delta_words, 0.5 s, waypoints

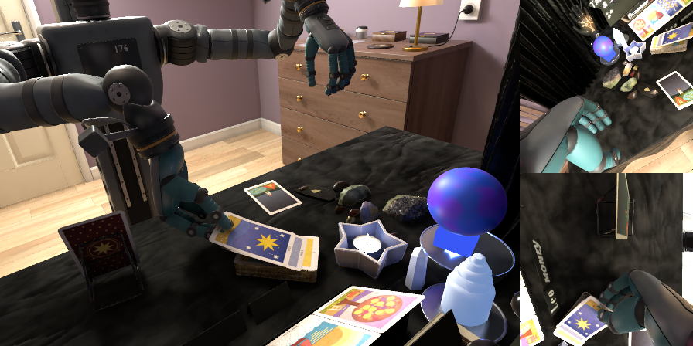R -77 287 403, 82 54 -19, -53 84 11, 0, tips 15 40 124, 24 53 125, 6 52 126, -9 41 61, -21 40 55. L 118 174 733, -8 99 11, -57 -14 81, 40, tips 15 -19 124, 21 -74 125, 4 -74 125, -12 -75 122, -28 -77 109. Camera 346, -3 46 89, 100 7 0

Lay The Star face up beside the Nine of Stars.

R right 15 up 47 near 3 tipright 3t501505499i500498499m500497498r500500500l500500500 L right 0 close 1t500501500i500500500m500500500r500500500l500500500
